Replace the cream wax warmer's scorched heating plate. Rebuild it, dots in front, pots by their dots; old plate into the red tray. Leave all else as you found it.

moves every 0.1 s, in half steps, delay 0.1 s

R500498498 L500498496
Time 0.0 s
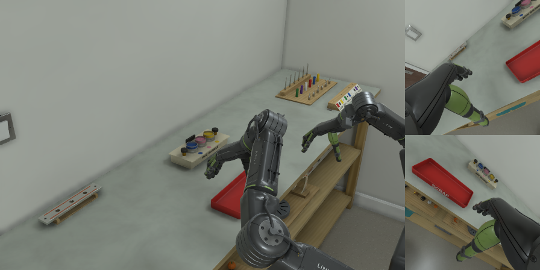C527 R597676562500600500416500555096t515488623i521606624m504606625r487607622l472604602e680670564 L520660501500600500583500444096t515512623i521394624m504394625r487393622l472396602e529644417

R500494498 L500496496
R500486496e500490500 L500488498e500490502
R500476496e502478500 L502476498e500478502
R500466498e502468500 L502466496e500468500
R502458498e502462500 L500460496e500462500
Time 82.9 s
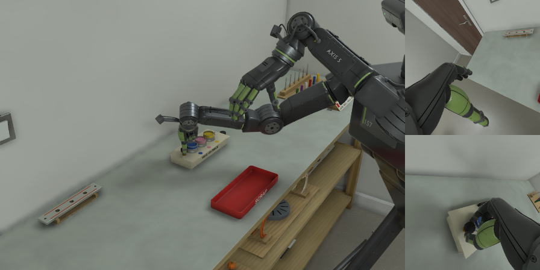C527 R481702614500600500485500599010t515529623i515565625m507544570r490540562l479539556e560663602 L531606494500600500595500531096t515512623i521394624m504394625r487393622l472396602e603590450

R504496500500402500500m500500497l500500498
R504496500500396498500i502490498m500500497r500500497l500500498
R502496500500394498500m500500497r500501497l500500498
R502496498500392500500
R502496498498392500500t499510498i501489497m500501498l500501498
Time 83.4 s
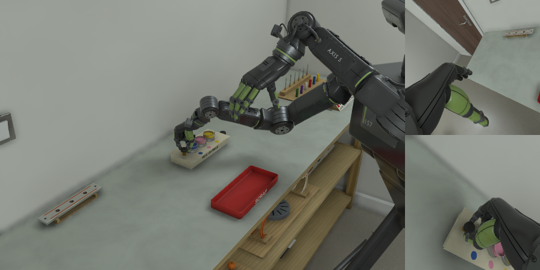C527 R481702615501600500412500547010t516529624i516565625m507544565r490541558l479540553e574674622 L532606495500600500595500531096t515512623i521394624m504394625r487393622l472396602e603590450

R502498498498394500500t500505499i501494499l500500499
R504498498498398500500t501500500i500499500m500500501r500499501l500500501
R504496500498438500500t501498500i501501500
R502498498498516500500
R502498498500576500500
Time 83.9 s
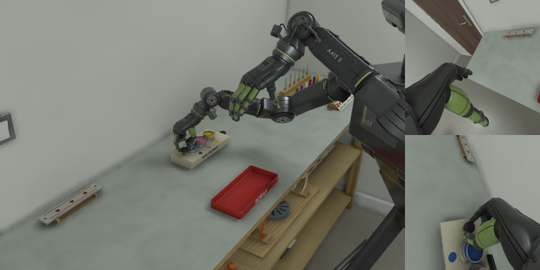C527 R481702615500600500403500475013t517528624i516567625m507544565r490540558l478540553e577669635 L532606495500600500595500531096t515512623i521394624m504394625r487393622l472396602e603590450

R504496498500600502500
R502496498500606502500
R502496500500608502500
R502496500500608500500i499499500
R502496498502606500500
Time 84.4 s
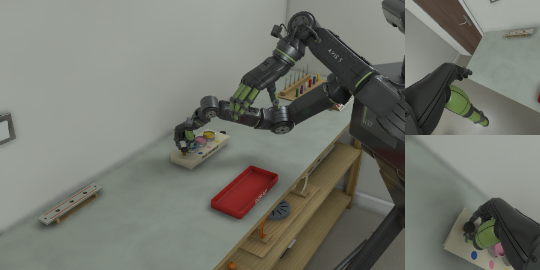C527 R481702615500600499423500564013t517527624i516568625m507544565r490540558l478540553e574674622 L532606494500600500595500531096t515512623i521394624m504394625r487393622l472396602e603590450

R502496498502602500500t499500500i499500500m500500509r500500508l500499507
R502496498502594500500t499505499i500495499m500500508r500500507l500499506
R502496498500584500500t500510498i501490498m500500503r499501502l500500502
R502496498500532500500t501513497i502489497m500500497r500500497l501501497
R504496498502466500500r500500497l501501497e519526529
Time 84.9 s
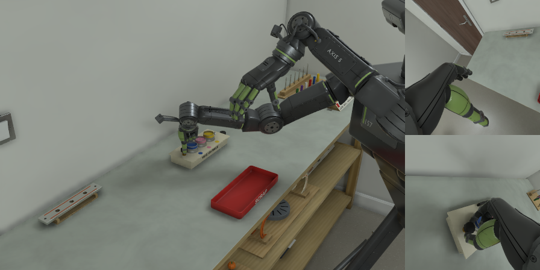C527 R481702614500600499496501600011t514529624i515565625m507544571r490541563l478539558e560662601 L532606494500600500595500531096t515512623i521394624m504394625r487393622l472396602e603590450

R504496500502426500500i501488497m500500497r500500497l501501498
R504496502500408500500t502511497m500500497r500500497l500501498
R502496500500398498500i501489497m500500497l500500498
R502496498500394498500t500512497m500500497r500501497l500500498
R502496498500394500500
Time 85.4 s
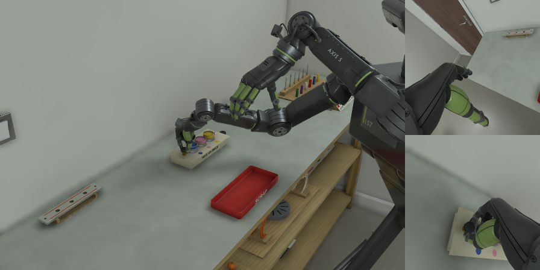C527 R481702615501600500428500570010t516529624i515565625m507544566r490540559l479541554e570673616 L532606495500600500595500531096t515512623i521394624m504394625r487393622l472396602e603590450

R502496498498394500500m500501498l500501498
R504496498498394500500t499508498i501492498
R502498498498396500500t500502500i500497500m500500501l500500501
R502496500498412500500t501498500i500501500r500499501
R502496498498482500500t501497500i500502500
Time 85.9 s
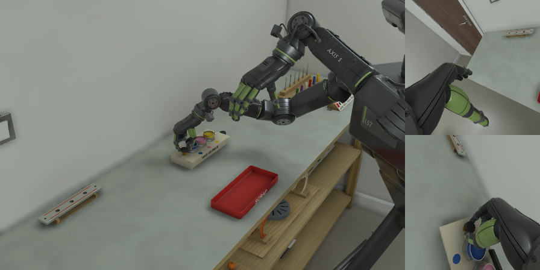C527 R481702615500600500402501480011t516529624i515567626m507544565r490541557l478541552e578670634 L532606495500600500595500531096t515512623i521394624m504394625r487393622l472396602e603590450

R502498498498558500500
R504498496500596502500
R504496500502606502500
R502496500500608502500
R500496500500608502500
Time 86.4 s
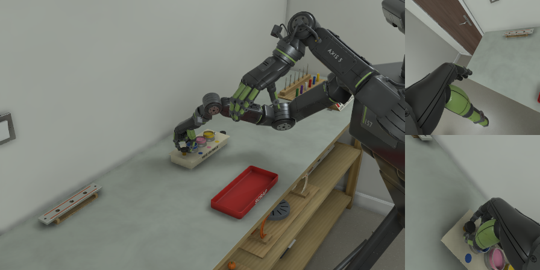C527 R482702614500600499408501540015t516527624i515569625m507544565r490540558l478541553e577673628 L532606494500600500595500531096t515512623i521394624m504394625r487393622l472396602e603590450

R500496500502608500500
R502496500502606500500t498502501i500496500m499500509r500500508l501498506
R504494498502598500500t499503500i501495499m499500508r500500507
R504494498502588500500t500508498i502491498m500500504r500500504l501499503
R502496498502558500500t502512497i502488497m500500497r500500497l500500498
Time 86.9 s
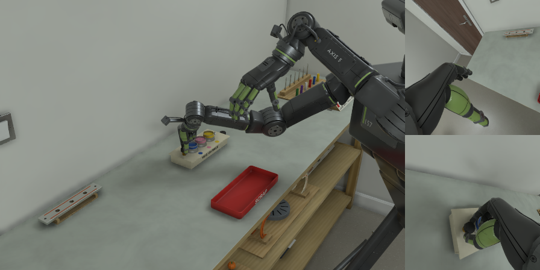C527 R481702614500600499480501598012t515527624i515566625m506543573r490540565l479539559e564668606 L532606494500600500595500531096t515512623i521394624m504394625r487393622l472396602e603590450

R504494498502494500500t502512497i501490497m500500497r500500497l501500497
R504494500500440500500t503512497i501489497m500500497r500500497e535546551
R504496500500412500500i501488497m500500497r500500497l501501498
R502496500500400500500t501512497m500500497l500500498
R502496500500394500500m500500497r499500497l500500498
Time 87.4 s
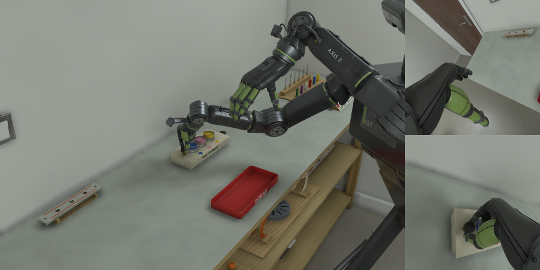C527 R481702614500600500450500587010t516529624i515565625m506544568r491540560l479540555e566670610 L532606495500600500595500531096t515512623i521394624m504394625r487393622l472396602e603590450

R502496498500394498500m500500497l500500498
R502496498500394498500t499511497i502489497m500500497r500501498l500501498
R502496498498394500500t499509498i502490498r500501499
R504496498498396500500t500504499i501495499m500501500l501500500
R504496498498398500500t501500500i500501500m500500502r500499501l500499501
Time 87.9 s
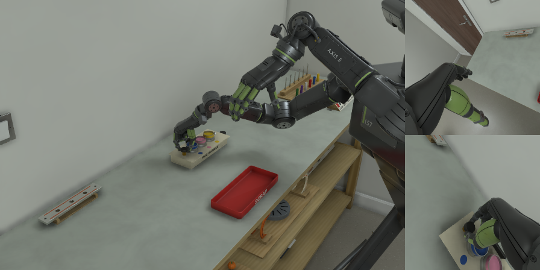C527 R481702615501600500400501505010t515530624i515566626m507544564r490541557l479540552e577673630 L532606495500600500595500531096t515512623i521394624m504394625r487393622l472396602e603590450

R502496498498426500500t501497500i500502500
R502496498498466502500t501497500i500502500
hold
Rt500499500
Rt499499500m500500504r500500502l500500503
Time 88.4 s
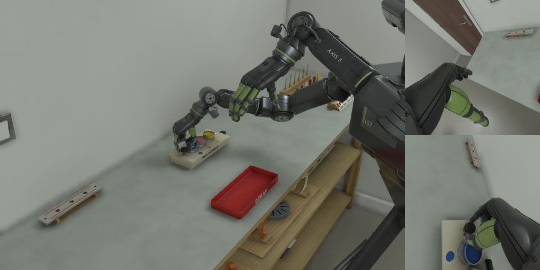C527 R481702614499600500408499462015t517527624i515569626m507544566r490540558l478539553e577668636 L532606494500600500595500531096t515512623i521394624m504394625r487393622l472396602e603590450

Rm500500506r500501505
Rt499499500m500500506l501499503
R502498500t499499500m500500505l501500502
Rm500500502r500500502
Rm500500502r500500502l500500502
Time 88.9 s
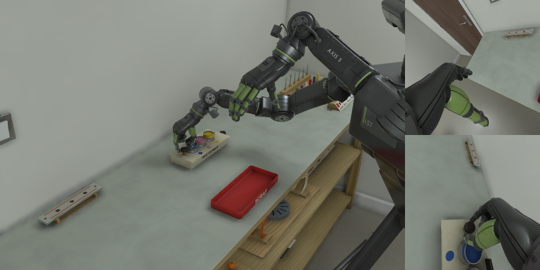C527 R481702615500600499407499462016t515525624i515569626m507543573r491540563l479539557e577668636 L532606495500600500595500531096t515512623i521394624m504394625r487393622l472396602e603590450

hold
Rr499500502
R504498500500510500500l500501501
R504498500500546500500r500500501e505526476
R502496498500582500500
R504496496500600500500
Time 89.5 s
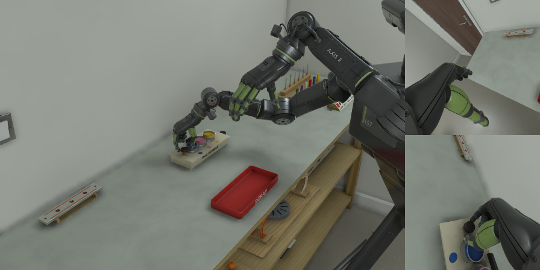C527 R481702615500600499401500484016t515525624i515569626m507543574r490540566l478539559e578670634 L532606495500600500595500531096t515512623i521394624m504394625r487393622l472396602e603590450

R502496498502606500500
R502496498502608500500
R502496498502608502500
R502496498502606502500
R502496498502604500500t500504500i500496499
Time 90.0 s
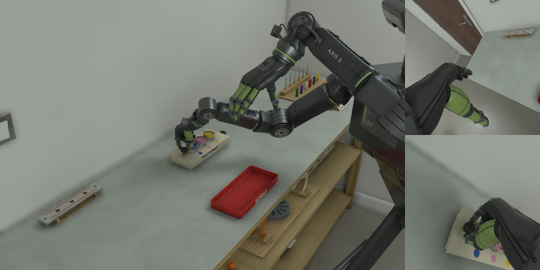C527 R481702615500600499433500574016t515525624i515569626m507543574r490540566l479539559e572675617 L532606494500600500595500531096t515512623i521394624m504394625r487393622l472396602e603590450

R504496498502594500500i500494499r500500499
R504496498502584500500t500503500i500496500r499500500
R504496500500558500500t501503499i501497499e460444447
R504496498500496500500t501508498i501493498m500500498r500500498l500500498
R504496500502442500500t502512497i502489497m500500497r500500497l501500497
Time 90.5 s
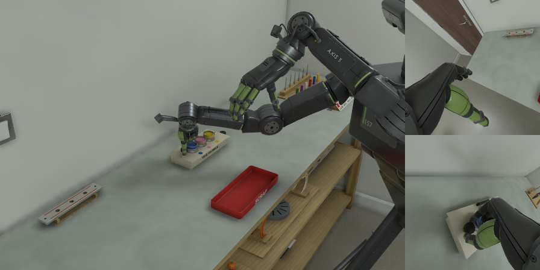C527 R481702614500600499495501600012t514527624i515566625m507543574r490540566l478539559e559662599 L531606494500600500595500531096t515512623i521394624m504394625r487393622l472396602e603590450

R504496500502414500500
R504496500500402498500t500511497i501488497m500500497r500500497l501501498
R504496500500396498500i501488497m500500497r500500497l501500498
R502496500500394500500t499511497m500500497l500500498
R502496498500394500500m500500497r500500497l500500498
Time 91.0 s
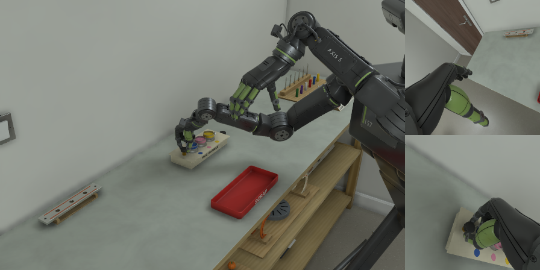C527 R481702615500600500421500562010t517529624i515565625m507543569r490540561l479540555e572676613 L532606495500600500595500531096t515512623i521394624m504394625r487393622l472396602e603590450

R504498498500394500500
R504498500498394500500t500505499i501494499m500500499r500500499
R504498500498394498500t500499500i500499500m500500502r500500501l500500501
R504496500498450500500t500497500i500502500m500500502
R504498498498536500500t500497500
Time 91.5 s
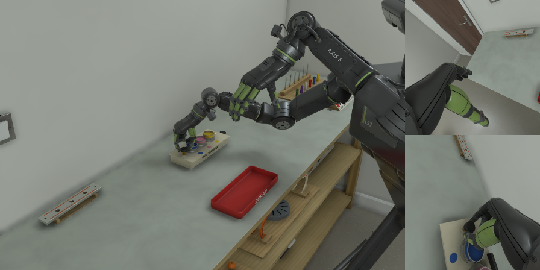C527 R481701615500600501404500473011t517529624i515567626m507543568r490540560l478540554e577673630 L532606495500600500595500531096t515512623i521394624m504394625r487393622l472396602e603590450

R504498498498588500500r500500501
R502496498500604502500
R502496498500606502500
R502496498500606502500
R502498500500608500500
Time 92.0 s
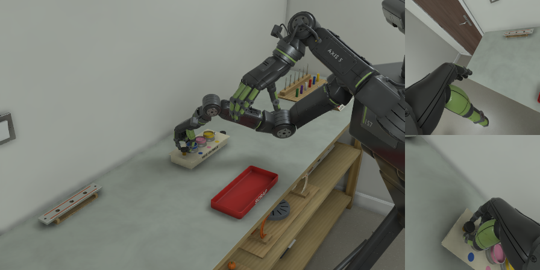C527 R482702615500600499415500552014t516526624i515568626m507543569r490540561l478540555e576677620 L532606494500600500595500531096t515512623i521394624m504394625r487393622l472396602e603590450

R500498498500608500500t498500501i500498500m500500503r500500502l501499502
R502496498502598500500t499501500i501497499m499500505r500500505l501499505
R502494498502586498500t499506499i501492498m499500503r500501503l501500503
R502496498500574500500t501512497i502488497m500501498r500501499l500501499
R504496498500522500500t501513497i501488497m500500497r500500497
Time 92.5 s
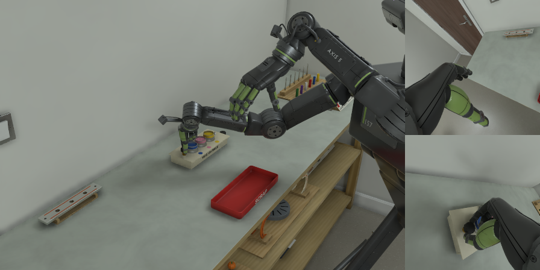C527 R481702615500600499489500599012t514527624i516565625m506543573r490540565l479539559e562667600 L532606494500600500595500531096t515512623i521394624m504394625r487393622l472396602e603590450

R504494498502460500500t502512497m500500497r500500497e523534529
R504496500502424500500i501488497m500500497r500500497l501501498
R504496500500406500500m500500497l501501498
R504496500500396498500m500500497r500500497l500501498
R502496500500394498500m500500497l500500498
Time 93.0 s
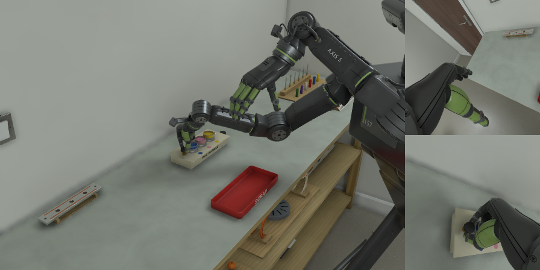C527 R481702615500600500442500581010t516529624i515564625m507544567r490541560l479541554e568673607 L532606495500600500595500531096t515512623i521394624m504394625r487393622l472396602e603590450

R502496498500394500500t499510497m500500497r500501497l500500498
R504496498498394500500
R504496498498394498500t499507499i501492498r500500499
R504498498498394498500t500501500i500498500m500500501r500499501l500500501
R504496500498420500500t500498500i500501500
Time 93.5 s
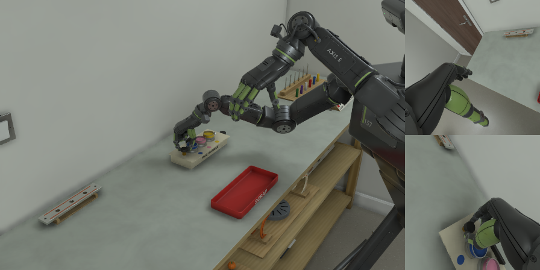C527 R481702615501600501400501495010t516529624i515565625m507544564r491541557l479541552e577675627 L532606495500600500595500531096t515512623i521394624m504394625r487393622l472396602e603590450

R504496500498500502500t500497500i500502500
R504498498498572500500t500497500
R502498496498602500500t500499500
R502496498500608502500
R502496500502608502500i500499499
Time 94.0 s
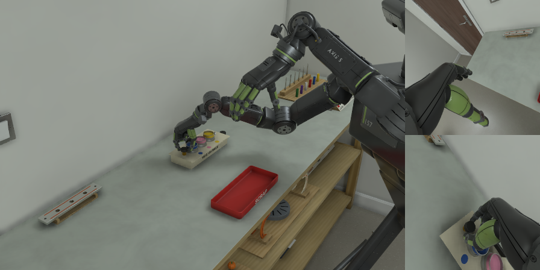C527 R482702614501600499404501527015t516526624i515569626m507544565r491540558l478541553e577676625 L532606494500600500595500531096t515512623i521394624m504394625r487393622l472396602e603590450

R502498500500608502500
R500496500500608500500
R502496498502604500500t499499500m500500509r499500508l501498506
R502494498502592500500t499504500i501496500m500500508r499500507
R502496498502584500500t500509498i502492498m500500504r500501503l500499502
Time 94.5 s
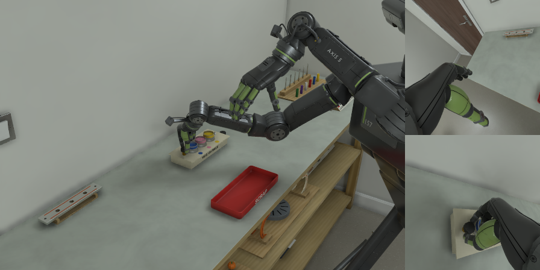C527 R481702614499600499468500595014t516526624i515568625m507543570r490540562l479540556e566671605 L532606495500600500595500531096t515512623i521394624m504394625r487393622l472396602e603590450

R502496498500544500500t501512497i502489497m500500497r500500497l500500497
R504494498500478500500m500500497r500500497l501500497
R504496502500432500500t502510498i501489498m500500497r500500497l501501498e541556547
R504496502502410500500m500500497r500500497l501501498
R504496500502398500500
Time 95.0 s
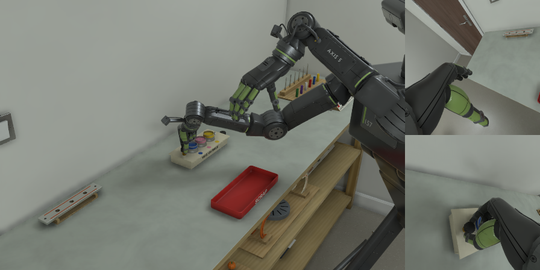C527 R481702615500600500464500593010t516528624i516564625m507543569r490540561l479540555e564669602 L532606494500600500595500531096t515512623i521394624m504394625r487393622l472396602e603590450

R502496498500394498500t499511497m500500497r500501497l500500498
R502496498500394498500
R502498498500394500500m500500497r500501498l500501498
R504498500498392500500t499508498i501491497
R504498500498392498500t500503499i500497499m500501500l501500500
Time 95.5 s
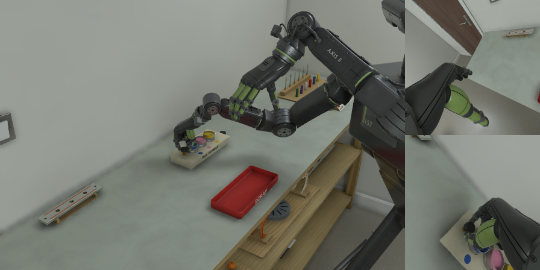C527 R481702615500600501402500521010t516529624i515565625m507543564r490541558l479541552e576677622 L532606495500600500595500531096t515512623i521394624m504394625r487393622l472396602e603590450

R504498500498404498500t500499500i500501500m500500502r500500501l500499501
R502496500498474500500t501497500i501502500
R502498498498556502500t500497500i501501500
R504498496500596502500
R504496498500606502500
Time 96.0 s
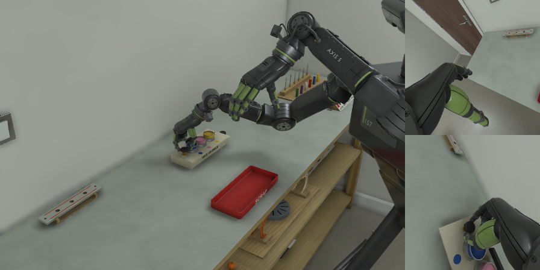C527 R481702615500600500400500501014t516527624i516568625m507543566r490541558l478540553e578674629 L532606495500600500595500531096t515512623i521394624m504394625r487393622l472396602e603590450

R502496500500608502500
R500496500500608500500
R500496498500608500500
R502496498502606500500t499503500i499497500m499500509r500499508l500499507
R504496498502596500500m499500508r500499507l501499506
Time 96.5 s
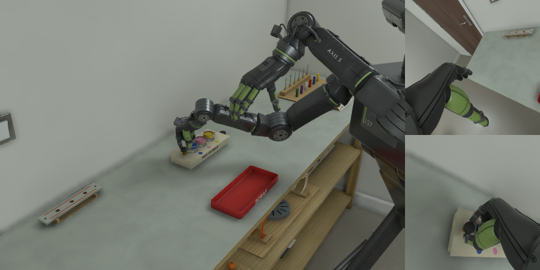C527 R481702615500600499447501585015t516526624i516568625m507543566r490541559l478540553e570675610 L532606495500600500595500531096t515512623i521394624m504394625r487393622l472396602e603590450

R504496498502586500500t500507499i501493499m500501504r500500504l501500503
R502496498500570500500t501511497i501490497m500500497r500500497l501501498
R502496498500540500500t502511497i501490497r500500497
Rt503513497i501489497m500500497r500500497l500500498
Rm500500497r500500497l500500498
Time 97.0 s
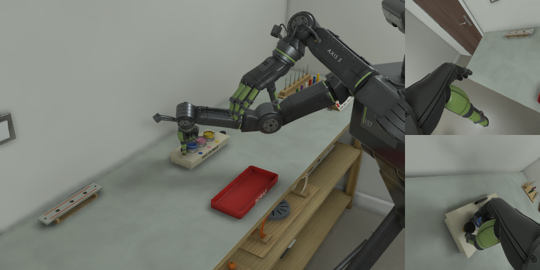C527 R481702614500600500504500600010t513529624i515565625m506543570r491540562l479540556e558659596 L532606494500600500595500531096t515512623i521394624m504394625r487393622l472396602e603590450

Rm500500497l500500498
R504496500500490500500m500500497r500500497l500501498
R504496500500458500500m500500497l500501498
R504496500500430500500e543566547
R502496500500414500500m500501498r499501498l500501498
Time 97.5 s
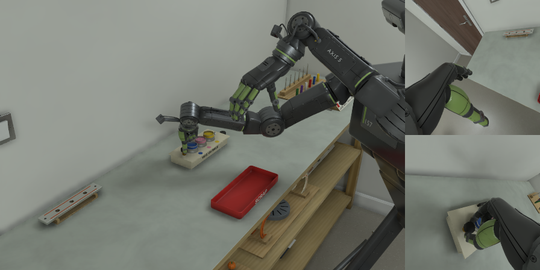C527 R481702614500600500483500599010t515529624i515565625m506543565r491540558l479541553e561664598 L532606494500600500595500531096t515512623i521394624m504394625r487393622l472396602e603590450

R502496500500402500500
R502496500500396500500
R502496500500394500500t501511497m500501499r500502499
R502496498500394500500
R502496498500396500500t500511497
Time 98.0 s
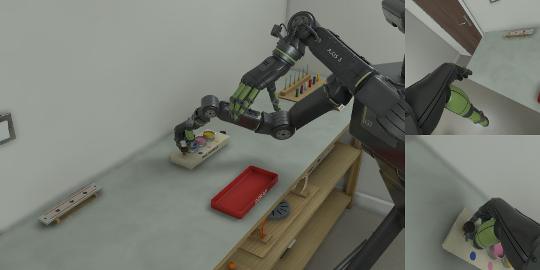C527 R481702615500600500410500544011t516529624i515565625m506545563r490542556l478541551e574677617 L532606495500600500595500531096t515512623i521394624m504394625r487393622l472396602e603590450

R502496498498396498500t500505499i501495499r500499500
R504496498498396498500t500499500i500500499m500499501
R504496498498450500500t500497500i500502500
R504496498498534502500
R504498496500588500500i500501500
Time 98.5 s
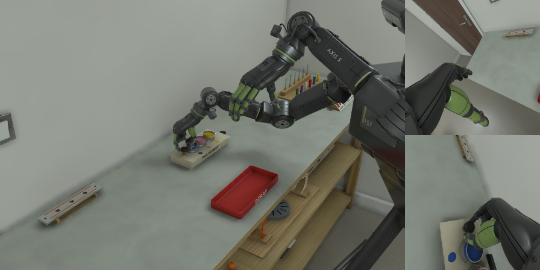C527 R481701615500600500402500478013t516527624i515567625m506544564r490541556l478541551e577672631 L531606495500600500595500531096t515512623i521394624m504394625r487393622l472396602e603590450

R504498498500606500500
R502496500500608502500
R500496502500608502500
R502498500500608500500
R502498498502608500500m500499507r500499506l501498504
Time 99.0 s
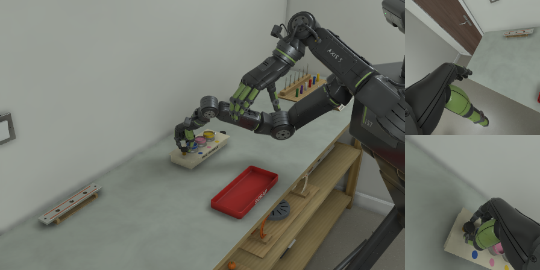C527 R481701615499600499427501568015t516526624i515568625m506544564r490541556l478541551e574677616 L532606494500600500595500531096t515512623i521394624m504394625r487393622l472396602e603590450

R502496498502600500500t500501500i501498500m500499510r500499510l501498508
R504496498502590500500t500506499i501494499m500500507r500500507l500498506
R504496498502574498500t501511498i502490498m500501500r500501500l500500501
R504496498502518498500t501512497i501490497m500500497r500500497l500500497
R504496500500456500500t502512497i501490497m500500497r500500497e525538533
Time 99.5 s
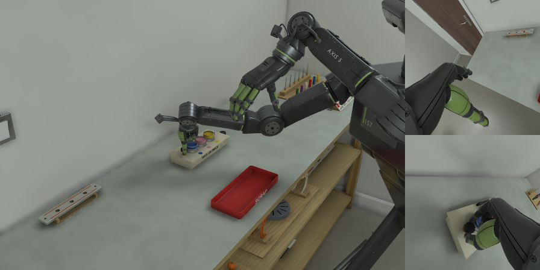C527 R481701614500600500496500600011t514529624i516566625m507544571r490541563l479539557e560663598 L532606494500600500595500531096t515512623i521394624m504394625r487393622l472396602e603590450

R504496502500420500500i501489497m500500497r500500497l501501498
R502496502500404500500m500500497l501501498
R502496500500396500500m500500497r500500497l501501498
R502496500500394500500t500511497m500500497r500501497l500500498
R502496498500392500500
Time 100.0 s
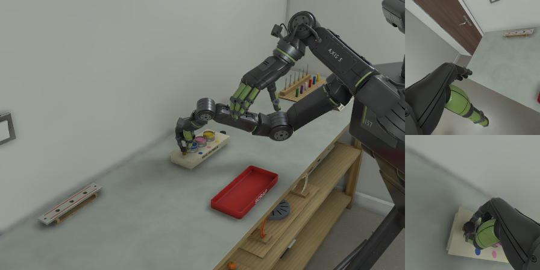C527 R481702615500600500426500567010t516529624i515565625m507543566r490541559l479540553e571675612 L532606495500600500595500531096t515512623i521394624m504394625r487393622l472396602e603590450

R502496498500392500500t499510497m500501498l500501498
R502496498500392500500t499506499i501493499l500501499
R504496498498392500500t500501500i500499500m500500501r500500501l500500501
R504496498498426500500t500498500i500501500
R502496498500508502500
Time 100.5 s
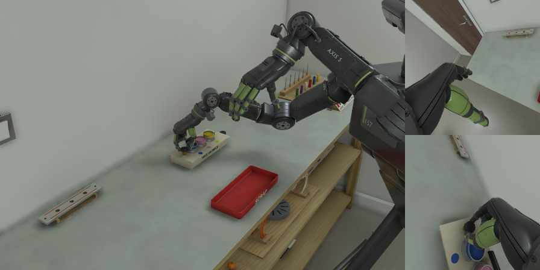C527 R481701615500600500403500477011t516529624i515567625m507544564r490541558l479541552e577673630 L532606495500600500595500531096t515512623i521394624m504394625r487393622l472396602e603590450

R502498498500576502500t500499500
R504496498500602502500
R504496498500606502500
R502496500500606502500
R502496500500606500500
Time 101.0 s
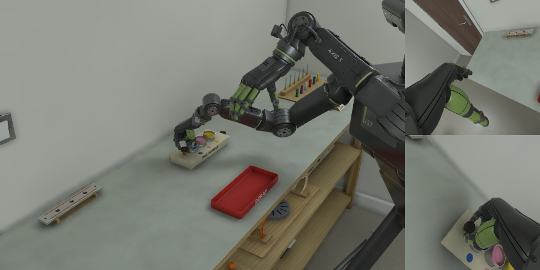C527 R481702615500600499412500547013t516528624i515568625m507544565r490541558l478540553e576677622 L532606494500600500595500531096t515512623i521394624m504394625r487393622l472396602e603590450

R502496500500608500500
R502496498502604500500t499500500m499500509r500499508l500499507
R502496496502592500500t500505499i501495499m499500508r500499507l500499506
R502496498502582500500t500510498i501491498m500500503r499500502l500500502
R502496500500536500500t501513497i501489497m500500497r499500497l501501497
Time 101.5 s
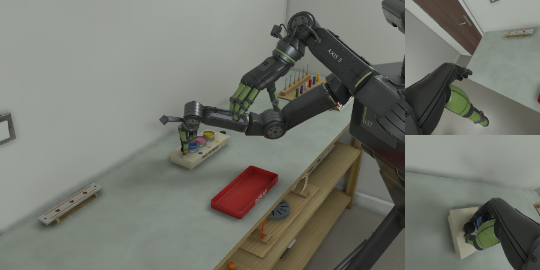C527 R481702614499600500486500599012t514528624i516566625m506543572r491540565l478539558e563668601 L532606494500600500595500531096t515512623i521394624m504394625r487393622l472396602e603590450

R504494500500470500500t502512497l501501497
R504496500500430500500i501489497m500500497r500500497l501501498e543558549
R504496500502410500500t502512497m500500497r500501497l500500498
R504496500500398500500m500500497l500500498
R502496500500394498500m500500497r500501497l500500498
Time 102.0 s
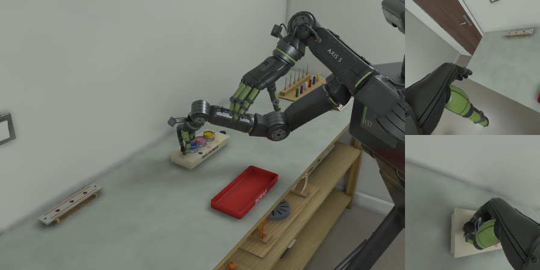C527 R481702615500600500445500584010t516529624i515565625m506543567r490541559l479541554e567673607 L532606495500600500595500531096t515512623i521394624m504394625r487393622l472396602e603590450

R502496498500392498500
R502496498500392500500t499511497i502489497m500501498r500501498l500501498
R502496498498394500500t499508498i502492498
R502496498498394500500t500502499i501497499m500500501r500500501l500500501
R502496498498408500500t501499500i500501500
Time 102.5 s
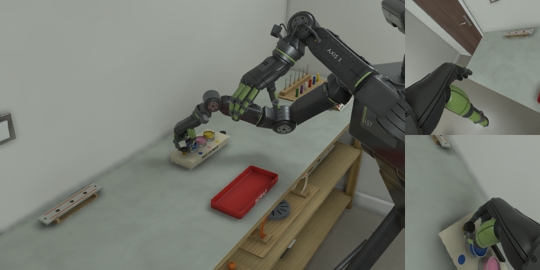C527 R481702615501600500400501499010t516530624i515566625m506544564r490542557l478541552e577675626 L532606495500600500595500531096t515512623i521394624m504394625r487393622l472396602e603590450

R504496498498482500500t501498500
R504496498498562502500
R504498498500600502500t500499500
R502496498500606502500
R502496500500606502500
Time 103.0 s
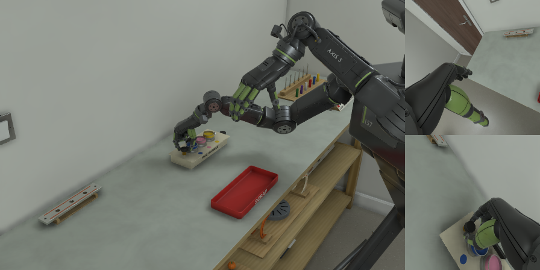C527 R482702615500600500403500523013t517527624i515568625m506544565r490542558l478541553e578676626 L532606494500600500595500531096t515512623i521394624m504394625r487393622l472396602e603590450

R502496500500606500500
R502496500500606500500
R502496498502606500500t498502500i500497500m500500509r500499508l501498506
R502496498502596500500t499503500m500500508r500499507
R502496498502584500500t500509498i501493498m500500504r500499503l501499503
